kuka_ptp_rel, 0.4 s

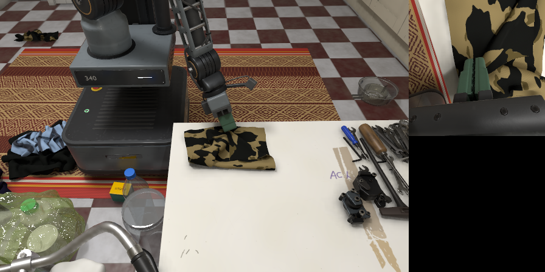R joints -56 42 120 24 -16 -63, 343 379 427, 39 37 -84, 91 -1 42, 2. Torso joints 121. Camera 909 313 983, -69 -1 -73, 0 100 -1

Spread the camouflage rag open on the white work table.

PTP_REL {A1 0.03, A2 -0.02, A3 0.00, A4 -0.05, A5 0.07, A6 0.02}
GRIP(27.9)
